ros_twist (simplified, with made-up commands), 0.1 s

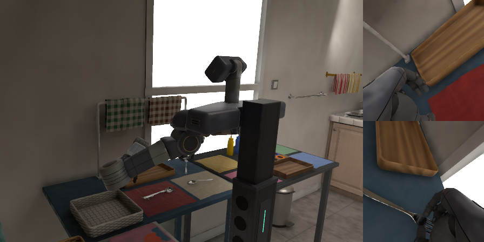R 585 -285 33, 0 0 -100, 66 75 0, 9, tips 18 30 107, 18 62 107, 6 45 66, -10 42 58, -22 41 53. L 459 214 93, 1 -1 -100, -100 10 -1, 39, tips 14 -19 124, 24 -73 125, 6 -74 125, -10 -40 66, -21 -39 60. Base. Camera -714 974 706, 72 -66 -22, -67 -74 4

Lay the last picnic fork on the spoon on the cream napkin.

right_twist: {linear: {x: -0.008, y: 0.008, z: 0.050}, angular: {x: 0.00, y: 0.00, z: 0.00}}
right_gripper: {position: 0.000}
right_thumb: {thumb_x: 0.000, thumb_y: 0.000, thumb_z: 0.000}
right_index: {index_x: 0.000, index_y: 0.000, index_z: 0.000}
right_middle: {middle_x: 0.000, middle_y: 0.000, middle_z: 0.000}
right_ring: {ring_x: 0.000, ring_y: 0.000, ring_z: 0.000}
right_little: {little_x: 0.000, little_y: 0.000, little_z: 0.000}
left_twist: {linear: {x: 0.000, y: 0.000, z: 0.000}, angular: {x: 0.00, y: 0.00, z: 0.00}}
left_gripper: {position: 0.039}
left_thumb: {thumb_x: 0.000, thumb_y: 0.000, thumb_z: 0.000}
left_index: {index_x: 0.000, index_y: 0.000, index_z: 0.000}
left_middle: {middle_x: 0.000, middle_y: 0.000, middle_z: 0.000}
left_ring: {ring_x: 0.000, ring_y: 0.000, ring_z: 0.000}
left_little: {little_x: 0.000, little_y: 0.000, little_z: 0.000}
cmd_vel: {linear: {x: 0.000, y: 0.000}, angular: {z: 0.00}}
